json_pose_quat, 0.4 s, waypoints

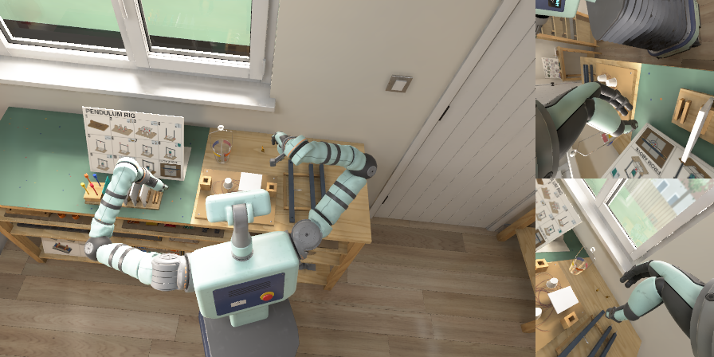R 382 -200 432, 16 0 -99, 99 0 16, 50, tips 13 8 105, 20 70 105, 5 71 106. L 507 237 167, 55 -9 -83, 56 78 28, 17, tips 12 -25 104, 20 -54 105, 6 -54 105. Base. Camera -348 122 1486, 50 -20 -84, -27 -96 7
{"right": {"position": [0.382, -0.200, 0.432], "rotation": [0.058, 0.703, 0.706, 0.058], "gripper": 0.050, "thumb": [0.013, 0.008, 0.105], "index": [0.020, 0.070, 0.105], "middle": [0.005, 0.071, 0.106]}, "left": {"position": [0.507, 0.237, 0.167], "rotation": [0.286, 0.328, 0.899, 0.054], "gripper": 0.017, "thumb": [0.012, -0.025, 0.104], "index": [0.020, -0.054, 0.105], "middle": [0.006, -0.054, 0.105]}, "base": [0.000, 0.000, 0.000]}

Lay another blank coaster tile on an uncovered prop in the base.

{"right": {"position": [0.382, -0.200, 0.431], "thumb": [0.013, 0.007, 0.105]}, "left": {"position": [0.507, 0.304, 0.152], "rotation": [0.207, 0.216, 0.954, 0.000], "index": [0.020, -0.053, 0.105]}, "base": [0.000, 0.001, -0.001]}
